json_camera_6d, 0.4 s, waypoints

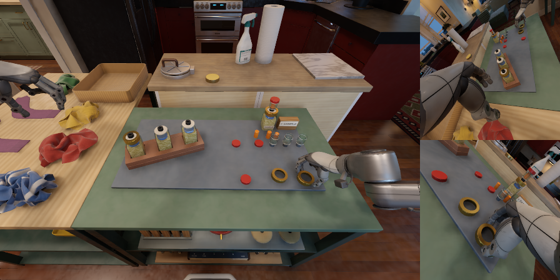R 365 138 655, 0 70 72, -39 -66 64, 51, tips 13 18 134, 26 85 135, 7 85 135, -11 44 68. L -479 -90 497, 0 69 72, -85 38 -37, 67, tips 12 -9 134, 25 -93 136, 7 -93 135, -11 -43 71. Base. Head 0 46. Camera 600, 0 -70 -72
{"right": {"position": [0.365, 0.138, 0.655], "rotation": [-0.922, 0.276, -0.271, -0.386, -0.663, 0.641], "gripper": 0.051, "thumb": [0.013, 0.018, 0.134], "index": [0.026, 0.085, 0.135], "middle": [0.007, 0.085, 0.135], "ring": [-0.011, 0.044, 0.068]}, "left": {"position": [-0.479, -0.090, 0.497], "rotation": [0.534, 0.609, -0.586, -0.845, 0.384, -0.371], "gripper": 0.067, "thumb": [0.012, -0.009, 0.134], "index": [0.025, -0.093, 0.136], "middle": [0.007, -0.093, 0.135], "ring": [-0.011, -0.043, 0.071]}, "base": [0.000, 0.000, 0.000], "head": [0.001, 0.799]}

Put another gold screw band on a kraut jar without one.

{"right": {"position": [0.364, 0.111, 0.626], "rotation": [-0.922, 0.281, -0.265, -0.386, -0.660, 0.644], "gripper": 0.036, "thumb": [0.014, 0.036, 0.131], "index": [0.025, 0.074, 0.134], "middle": [0.007, 0.073, 0.133], "ring": [-0.011, 0.045, 0.063]}, "left": {"position": [-0.479, -0.090, 0.497], "rotation": [0.534, 0.609, -0.586, -0.845, 0.385, -0.371], "gripper": 0.068, "thumb": [0.012, -0.009, 0.134], "index": [0.025, -0.094, 0.135], "middle": [0.006, -0.093, 0.135], "ring": [-0.011, -0.044, 0.071]}, "base": [0.000, 0.000, 0.000], "head": [0.002, 0.799]}
